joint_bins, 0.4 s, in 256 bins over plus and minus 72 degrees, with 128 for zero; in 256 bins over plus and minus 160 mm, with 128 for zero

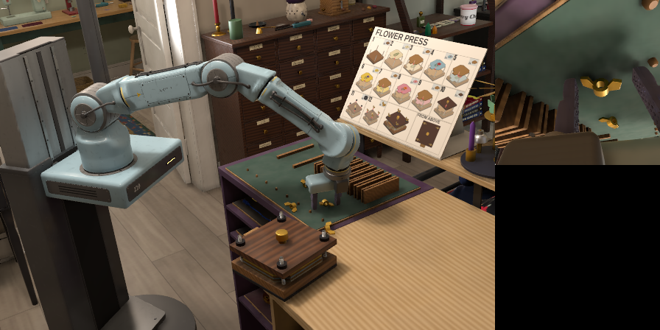R joints -7 72 -5 54 -4 73 28, 715 90 27, -13 16 -98, -79 -61 1, 52. Torso joints 569. Base. Camera 1143 -1207 788, -42 80 -42, 90 42 -10

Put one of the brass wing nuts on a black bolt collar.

128 128 128 129 129 126 128 186 128 128 128 128
